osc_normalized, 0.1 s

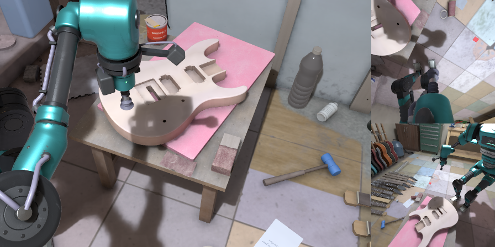R 371 -194 625, 0 0 -100, 0 -100 0, 40. Camera 270 -629 1097, 29 57 -76, 91 -42 3

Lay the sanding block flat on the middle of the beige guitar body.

[0.147, 0.003, -0.024, 0.000, 0.000, 0.000, -1.00]
